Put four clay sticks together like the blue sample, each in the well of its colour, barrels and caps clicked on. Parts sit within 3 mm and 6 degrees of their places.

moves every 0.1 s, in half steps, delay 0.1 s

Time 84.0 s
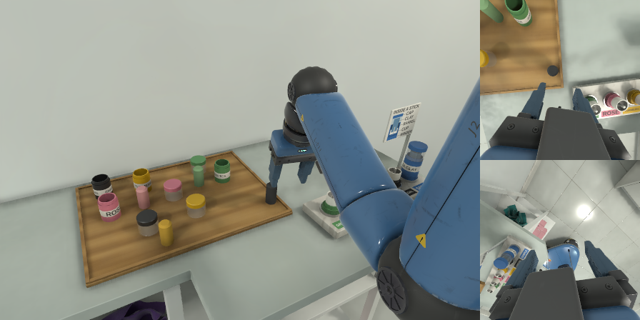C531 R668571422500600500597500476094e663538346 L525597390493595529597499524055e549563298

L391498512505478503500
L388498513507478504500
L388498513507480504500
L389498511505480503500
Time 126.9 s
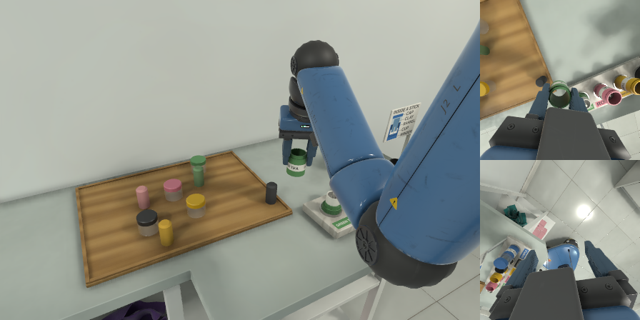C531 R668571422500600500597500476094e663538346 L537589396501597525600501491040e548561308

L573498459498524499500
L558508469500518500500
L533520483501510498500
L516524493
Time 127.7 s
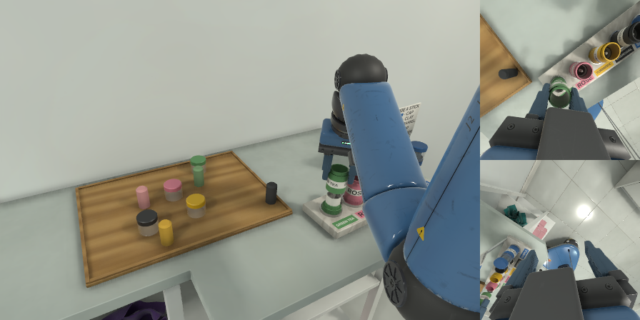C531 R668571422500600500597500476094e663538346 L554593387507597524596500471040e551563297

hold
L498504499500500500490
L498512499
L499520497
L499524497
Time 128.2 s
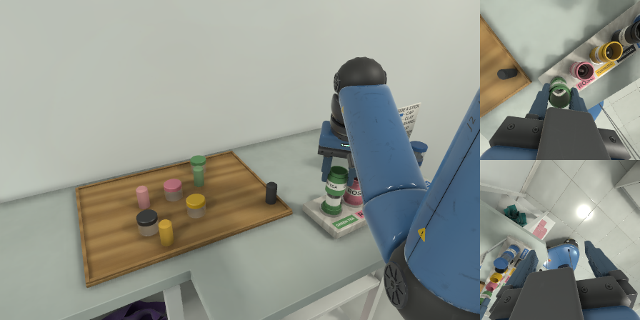C531 R668571422500600500597500476094e663538346 L554594387507597524596500471040e551563297

L500526500501500498500
L500528500
L500528500
L500528500
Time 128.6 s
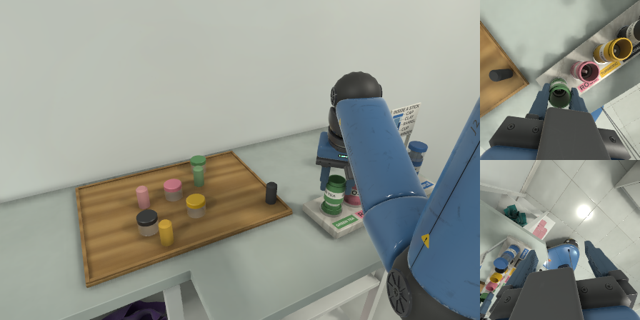C531 R668571422500600500597500476094e663538346 L554601386508597524596499471040e551563294

L499526497497500501500
L499534497
L499536497
hold
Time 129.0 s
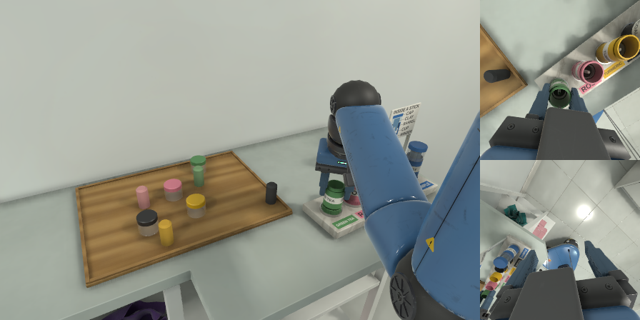C531 R668571421500600501597500476094e663538346 L554602386507597525596500471040e551563294

L498528499493500500500
L499526497
L499526497
hold
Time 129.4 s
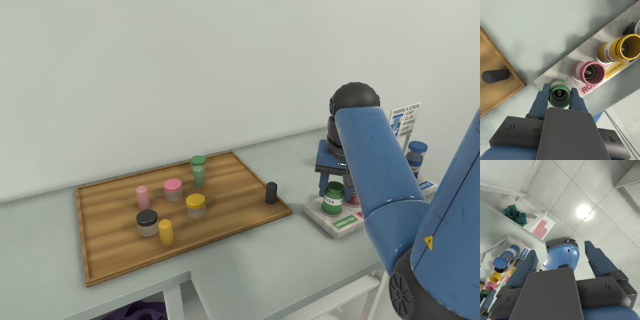C531 R668571421500600500597500476094e663538346 L554603387507597524596500471040e551563295

L499524497496500500500
L499514497498500499500
L499504497500500500500
L498498499500500500500
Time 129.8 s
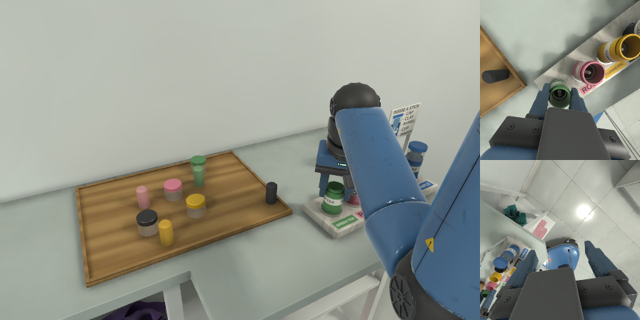C531 R668571421500600500597500476094e663538346 L554603386507597525596500471040e551563294

L498492499
hold
L501494498
hold
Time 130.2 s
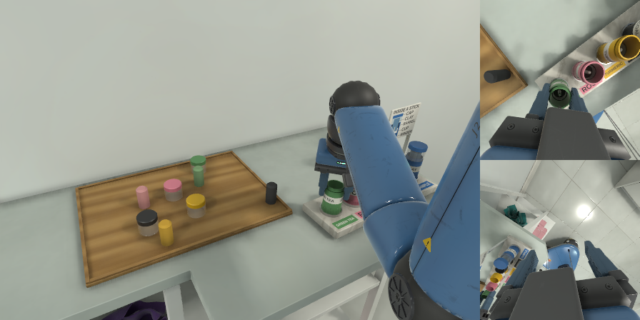C531 R668571422500600500597500476094e663538346 L554603386507597525596500471040e551563294

hold
hold
L500504500
L498508499500500500511
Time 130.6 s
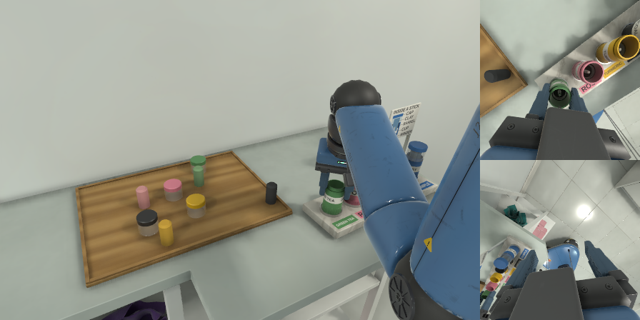C531 R668571422500600500597500476094e663538346 L554602386507597525596500471040e551563294

L498506499
hold
hold
hold
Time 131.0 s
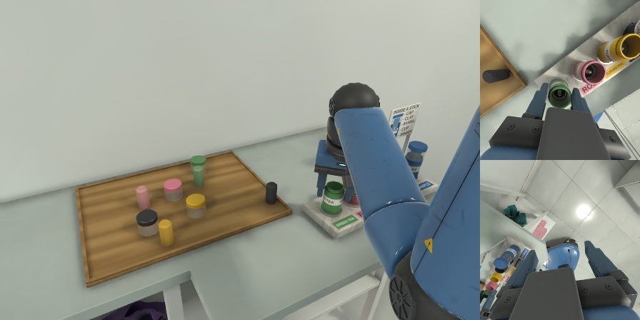C531 R668571422500600500597500476094e663538346 L554603386507597525596500471051e551563294

hold
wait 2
L500492500
L500480500
L498462499
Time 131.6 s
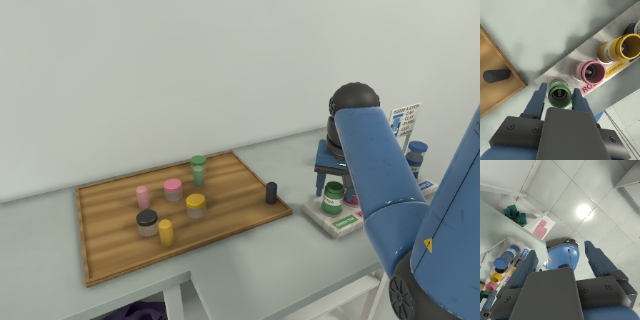C531 R668571422500600500597500476094e663538346 L554602386507597525596500471051e551563294

L495450501500496500500
L483452506500490500500
L470460512498486499500
L453480516498480499500
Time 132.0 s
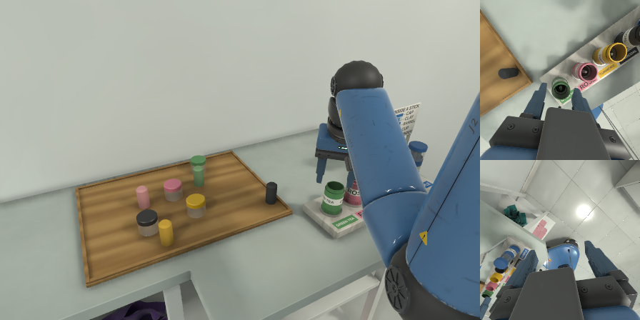C531 R668571422500600500597500476094e663538346 L552593387506597525597500475051e551563297

L440500523500474500488
L430512524499468502500
L427516525499466502500
L429516526500468500500
